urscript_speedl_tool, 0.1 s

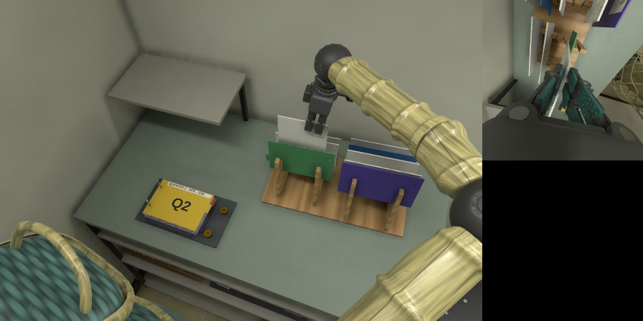R 119 847 728, -13 99 5, -34 0 -94, 12. Base. Camera 1213, -9 80 59, 99 11 0

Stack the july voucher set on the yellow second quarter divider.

speedl(in_tool([-0.013, -0.005, -0.001, 0.01, 0.37, -0.03]), a=5)
rq_move(228)
set_base([0.000, 0.000, 0.00])
